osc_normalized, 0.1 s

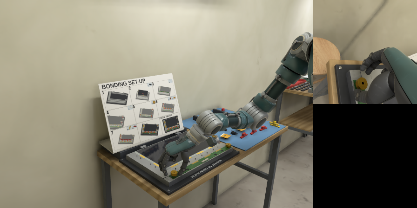R 590 -13 51, 13 1 -99, 99 6 13, 39, tips 15 19 124, 24 73 125, 6 74 125, -10 40 66, -22 39 60. Base. Camera 693 796 565, -5 -95 -30, -100 5 1

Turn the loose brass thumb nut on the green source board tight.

[0.035, 0.027, 0.000, 0.000, 0.000, 0.000, 0.18, 0.000, 0.000, 0.000, 0.000, 0.000, 0.000, 0.000, 0.000, 0.000, 0.000, 0.000, 0.000, 0.000, 0.000, 0.000, 0.000, 0.000, 0.000]
